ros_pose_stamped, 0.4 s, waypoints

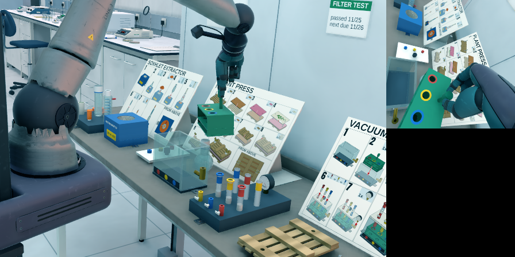R 638 27 1075, -1 -2 -100, 72 69 -3, 4, tips 15 34 124, 15 61 125, 6 45 63, -10 43 55, -22 41 51. Base. Camera -375 -707 1340, 74 61 -29, 65 -76 7
pose: {position: {x: 0.6381, y: 0.0274, z: 1.0752}, orientation: {x: -0.392, y: -0.920, z: 0.013, w: 0.001}}
gripper: {position: 0.0041}
thumb: {thumb_x: 0.0149, thumb_y: 0.0340, thumb_z: 0.1241}
index: {index_x: 0.0154, index_y: 0.0610, index_z: 0.1252}
middle: {middle_x: 0.0063, middle_y: 0.0452, middle_z: 0.0630}
ring: {ring_x: -0.0097, ring_y: 0.0434, ring_z: 0.0555}
little: {little_x: -0.0218, little_y: 0.0414, little_z: 0.0510}
base: {forward: 0.0000, left: 0.0000, turn_left: 0.000}

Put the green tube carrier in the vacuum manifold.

pose: {position: {x: 0.6047, y: 0.1180, z: 1.0534}, orientation: {x: -0.182, y: -0.983, z: 0.019, w: -0.003}}
gripper: {position: 0.0000}
thumb: {thumb_x: 0.0169, thumb_y: 0.0516, thumb_z: 0.1177}
index: {index_x: 0.0184, index_y: 0.0423, index_z: 0.1183}
ring: {ring_x: -0.0098, ring_y: 0.0436, ring_z: 0.0552}
little: {little_x: -0.0214, little_y: 0.0414, little_z: 0.0511}
base: {forward: 0.0000, left: 0.0001, turn_left: 0.000}
